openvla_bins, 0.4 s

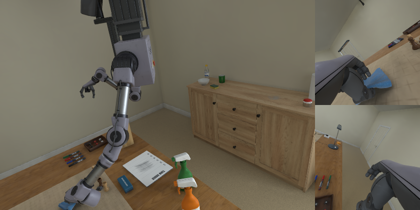R -557 -69 1606, -4 95 30, -100 -4 0, 69, tips 15 5 124, 24 89 125, 5 89 125, -11 40 67, -27 38 60. L -458 524 1111, -32 74 60, 81 53 -23, 32, tips 15 -24 124, 23 -70 125, 5 -70 125, -11 -40 66, -27 -37 59. Base. Camera 1737, -16 -91 -39

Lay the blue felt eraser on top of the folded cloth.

128 128 128 128 128 128 184 128 128 128 128 128 128 128 128 128 128 128 128 128 128 128 131 99 111 116 138 110 115 128 134 128 128 122 128 128 122 128 128 128 128 128 128 128 128 128 128
